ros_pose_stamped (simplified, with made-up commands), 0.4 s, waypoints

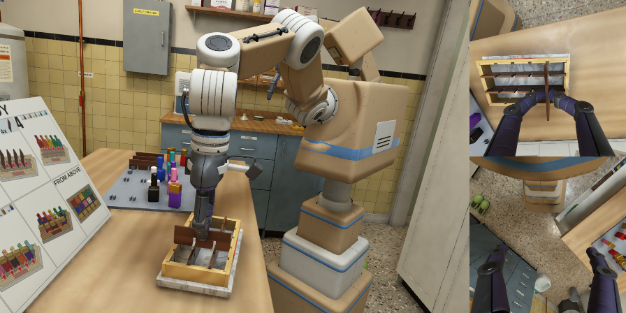R 279 50 1140, 0 0 -100, 0 100 0, 126, tips 0 -74 146, 0 74 147. L -76 745 951, 3 -4 -100, -59 80 -5, 0, tips 0 6 145, 0 -8 146. Base. Camera -418 1071 1223, 64 -72 -27, -73 -68 10
right_pose: {position: {x: 0.2791, y: 0.0503, z: 1.1397}, orientation: {x: 0.000, y: -1.000, z: 0.001, w: 0.001}}
right_gripper: {position: 0.1261}
right_thumb: {thumb_x: 0.0000, thumb_y: -0.0744, thumb_z: 0.1461}
right_index: {index_x: 0.0000, index_y: 0.0736, index_z: 0.1467}
left_pose: {position: {x: -0.0762, y: 0.7447, z: 0.9511}, orientation: {x: -0.314, y: 0.949, z: -0.024, w: 0.007}}
left_gripper: {position: 0.0000}
left_thumb: {thumb_x: 0.0000, thumb_y: 0.0060, thumb_z: 0.1451}
left_index: {index_x: 0.0000, index_y: -0.0079, index_z: 0.1461}
base: {forward: 0.0000, left: 0.0000, turn_left: 0.000}

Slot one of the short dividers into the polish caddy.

right_pose: {position: {x: 0.2790, y: 0.0504, z: 1.1397}, orientation: {x: 0.000, y: -1.000, z: 0.001, w: 0.001}}
left_pose: {position: {x: -0.0751, y: 0.7457, z: 0.9449}, orientation: {x: -0.309, y: 0.950, z: -0.035, w: 0.005}}
left_thumb: {thumb_x: 0.0000, thumb_y: -0.0150, thumb_z: 0.1324}
left_index: {index_x: 0.0000, index_y: 0.0251, index_z: 0.1251}
